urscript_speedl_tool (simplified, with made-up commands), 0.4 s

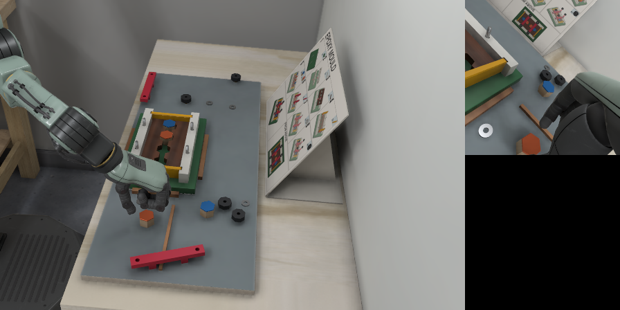R -135 821 806, -1 100 0, 98 1 19, 26, tips 19 25 149, 19 88 150, 8 52 89, -13 48 79. Base. Camera 892, 4 64 77, 100 -7 0

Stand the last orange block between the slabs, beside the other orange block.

speedl(in_tool([0.000, 0.001, 0.042, 0.00, 0.00, 0.00]), a=5)
rq_move(220)
set_thumb([0.000, 0.016, 0.000])
set_index([0.003, -0.022, 0.000])
set_middle([0.000, 0.000, 0.000])
set_ring([0.000, 0.000, 0.000])
set_base([0.000, 0.000, 0.000])
